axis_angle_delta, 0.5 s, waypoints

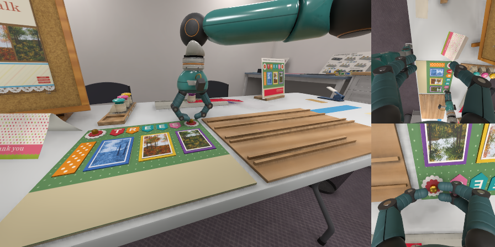R 537 -133 779, -1 1 -100, 0 100 1, 17, tips 0 -18 129, 12 16 131, -12 16 130. L 399 294 1045, 1 0 -100, 100 0 1, 67, tips 0 43 146, 12 -41 146, -12 -41 146. Base. Head -14 24. Camera 183 -23 930, 89 -23 -41, -25 -97 0

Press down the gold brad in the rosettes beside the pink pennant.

right position: 0.1 1.3 0.6; gripper: 1.7; thumb: 0.0 0.0 0.1; index: 0.0 0.0 0.0; middle: 0.0 -0.1 0.0
left gripper: 6.8; thumb: 0.0 0.0 0.0; index: 0.0 0.0 0.0; middle: 0.0 0.0 0.0
